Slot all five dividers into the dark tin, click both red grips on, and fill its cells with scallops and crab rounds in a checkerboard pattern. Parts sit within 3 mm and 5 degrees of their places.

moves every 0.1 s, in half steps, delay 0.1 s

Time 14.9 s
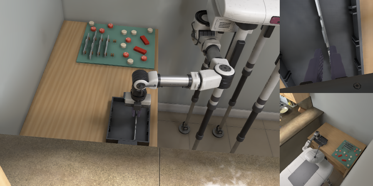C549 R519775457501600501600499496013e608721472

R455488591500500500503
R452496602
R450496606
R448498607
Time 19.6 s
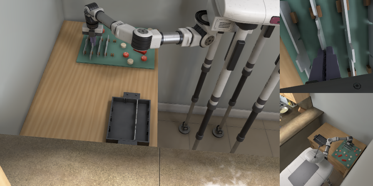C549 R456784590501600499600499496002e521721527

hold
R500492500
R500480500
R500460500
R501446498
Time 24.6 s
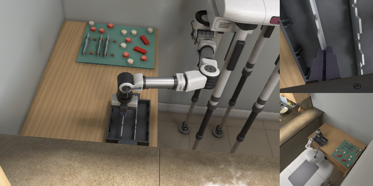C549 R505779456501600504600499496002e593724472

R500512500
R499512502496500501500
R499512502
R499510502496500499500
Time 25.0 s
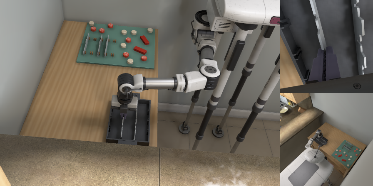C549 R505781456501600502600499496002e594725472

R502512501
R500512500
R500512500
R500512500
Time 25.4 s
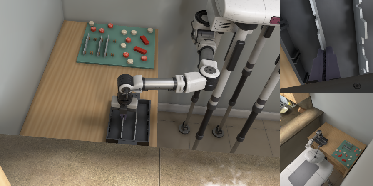C549 R505784456501600501600499496002e594726472

R502510501
R502506501
R500502500
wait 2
R500502500500500500511
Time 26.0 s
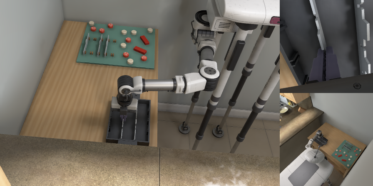C549 R505785456501600501600499496002e594727472

hold
hold
hold
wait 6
R500494500
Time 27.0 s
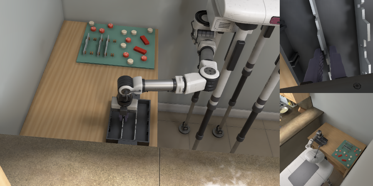C549 R505786456501600501600499496013e594727472

R500486500
R500472500
R499456502
R496446513
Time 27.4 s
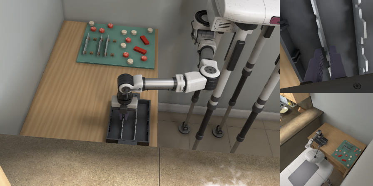C549 R505782456501600501600499496013e594726472

R492448531
R489460557
R483476583
R477488602502500501503
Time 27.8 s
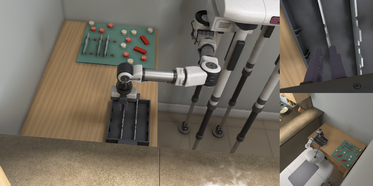C549 R504773464501600500600499496013e593720473

R474496611
R475498614
R475498616
R475498616
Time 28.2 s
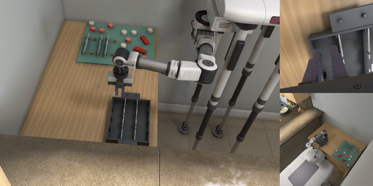C549 R499771486501600501600499496016e589718474

R475498616
R475498614
R475498614
R475498614
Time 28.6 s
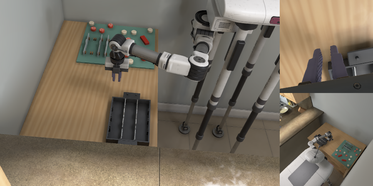C549 R493771509501600500600499496016e580716476

R475498616
R475498614
R475498614
R473498613500500500500
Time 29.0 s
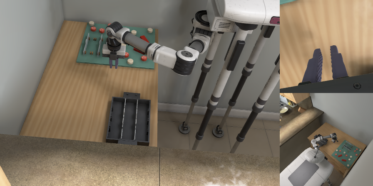C549 R488770532501600500600499496016e566714482

R473498613
R473498613
R475498614
R475498614
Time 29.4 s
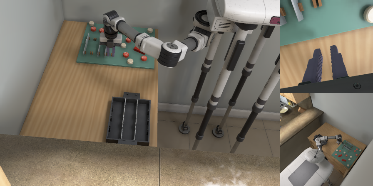C549 R483770555501600500600499496016e551713491

R473496613
R474498609
R477504602
R480512584
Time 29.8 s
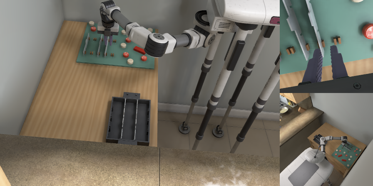C549 R478770577501600500600499496016e537712505

R486518558
R492518533
R498514514
R499508504
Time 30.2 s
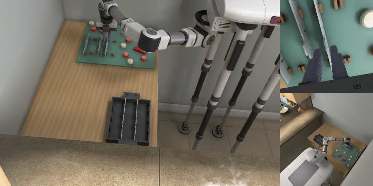C549 R476773588501600500600499496016e529713515

R500504500
hold
hold
R500516500
R500534500
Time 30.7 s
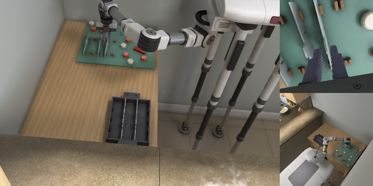C549 R476774589501600500600499496016e529714515

R500544500
R500540500
R500530500
R500522500
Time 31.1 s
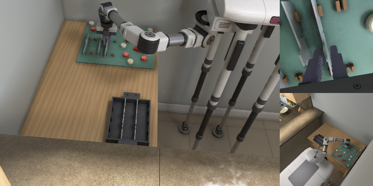C549 R476781589501600500600499496016e528717515

R500512500
hold
hold
R500500500500500500484
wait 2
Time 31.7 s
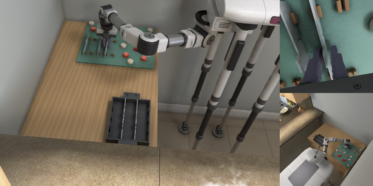C549 R476784589501600500600499496016e528718515

hold
hold
hold
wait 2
R500490500
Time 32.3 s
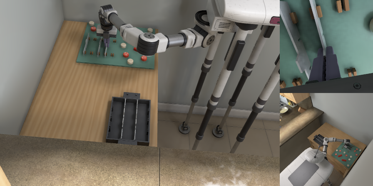C549 R476784589501600500600499496002e528718515

R500480500
R500460500
R501448498
R502440486500496500500
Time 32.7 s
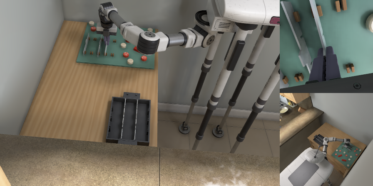C549 R476779589501600500600499496002e528717515

R508446469500490500500
R513460443500482500500
R521478419500476500500
R525492399500470500500
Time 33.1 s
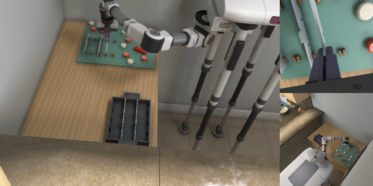C549 R478769581500600500600500504002e533711511

R527498391500466500500
R529500387500466500500
R529500387500466500500e575502435
R529500387500466500500e575504442
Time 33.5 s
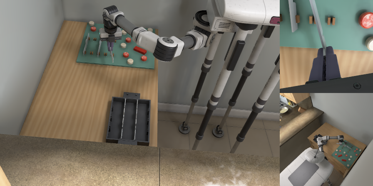C549 R484769556499600500595500530002e550710493

R529500387500464500500
R527500387500464500500
R527500387500466500500
R527500387500466500500
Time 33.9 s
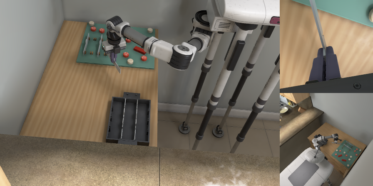C549 R488769536499600500587501550002e562710485

R529502387500466500500
R529500387500466500500
R527500387500466500500
R527500387500466500500
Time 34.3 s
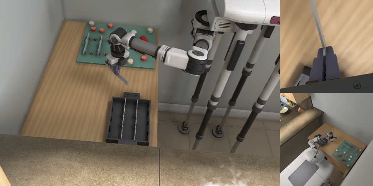C549 R494769513499600501573500569002e577710478

R527502387500466500500
R527500387499466502500
R527500387499464502500
R527498385501464503500
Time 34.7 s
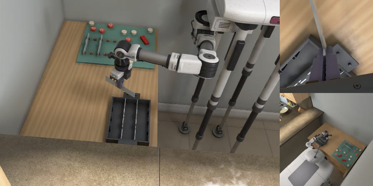C549 R500769490498600501554500584002e589711475

R527500385502466501500
R527500385500466500500
R527500387500466500500
R527498387499466502500
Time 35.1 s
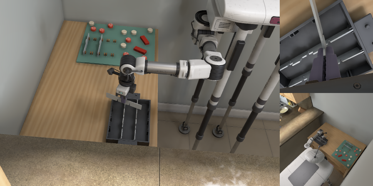C549 R505769467497600501532499595002e597712474

R526500389499466502500
R525508401500470500500
R519516418500476500500
R513526445500484500500
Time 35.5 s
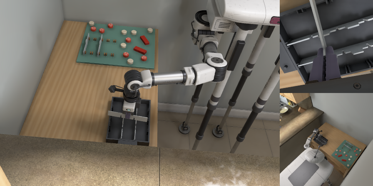C549 R510770446497600502510499599002e599714473

R508528469498490499500
R504524489
R499514496
hold
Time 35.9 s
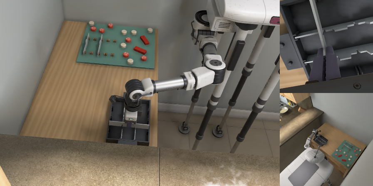C549 R512775440497600501504499600002e598717473

R500502500
hold
hold
hold
R499502502502500501500
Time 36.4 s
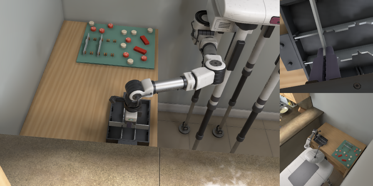C549 R512776440497600501504499600002e598717473

R499504502
R501508503
R501508503
R500508500
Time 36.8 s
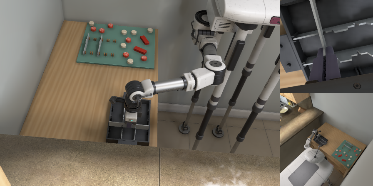C549 R512777441497600502504499600002e599718473

R500506500
R500508500502500501500
R504508501
R504510501
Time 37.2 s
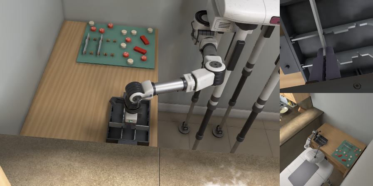C549 R512778441496600502504498600002e599719472

R502510501
R500512500499500497500
R500512500
R498512499499500496500
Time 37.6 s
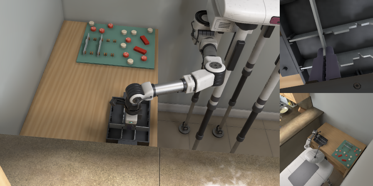C549 R512780441497600502504498600002e599720472

R498510499499500496500
R498512499499500496500
R500512500
R502512501501500498500
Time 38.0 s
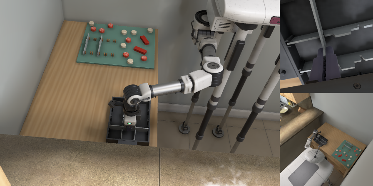C549 R512783441500600501504499600002e597720472

R502510501
R500512500
R500512500
R500510500
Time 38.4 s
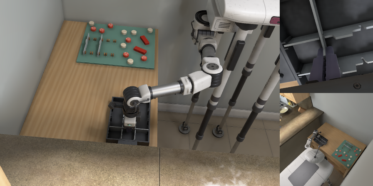C549 R512785441501600502504498600002e597721472

hold
hold
R500502500500500500511
hold
hold
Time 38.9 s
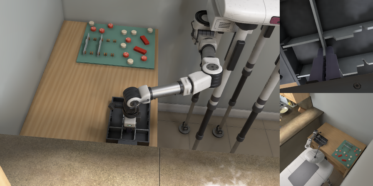C549 R512786441501600502504498600002e597722472

hold
hold
hold
R498494499
R498486499
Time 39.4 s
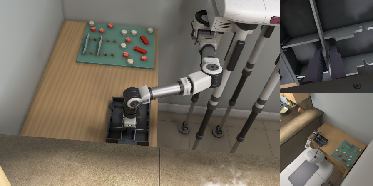C549 R512786441501600502504498600013e597722472

R499472502
R501456503
R497448510500496500500
R492448525500492500500
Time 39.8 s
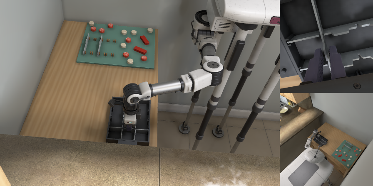C549 R512779441501600502504498600013e597719472

R484460552500486500500
R477474574500478500500
R470488596500470500503
R467494607503468499500
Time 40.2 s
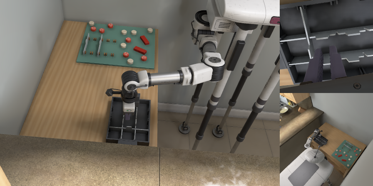C549 R508772452500600501492499600013e597714473

R466498611503468499500
R466498611502466501500
R466500609500466500500
R466498609500466500500
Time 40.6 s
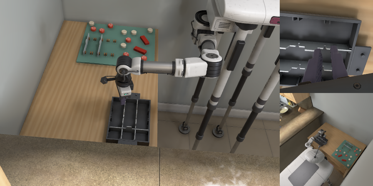C549 R502771474500600501469499595016e593710475

R466500611500466500500
R466498611500466500500
R466498611501466498500e447488517
R466498609503466499500
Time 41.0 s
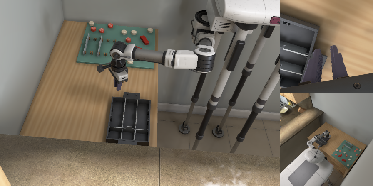C549 R494771499501600500445500584016e582705479

R466498609502466501500
R466498609500466500500e435510520
R466498611500466500500e430516522
R464500610500466500500e428506530
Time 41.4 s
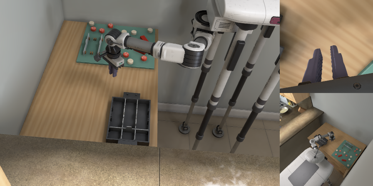C549 R488771518501600500429500571016e573704482

R464498608500466500500
R466496609500468500500
R466498609500468500500
R466498609500466500500e424518548
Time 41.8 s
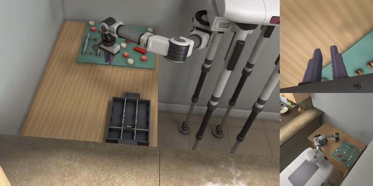C549 R480770543501600500414501551016e554703492

R464498608500466500500e423526552
R464498608500466500500
R464498608500466500500
R466498611500466500500
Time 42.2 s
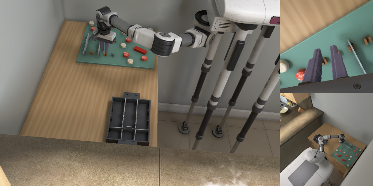C549 R473770565501600499404501529016e540706504

R465500604499468502500
R468504597499472502500
R476510578500476500500
R483516555500482500500
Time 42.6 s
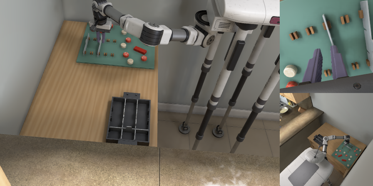C549 R468770583501600499401501511016e531705516

R491518531
R496516511501496503500
R499510502
hold
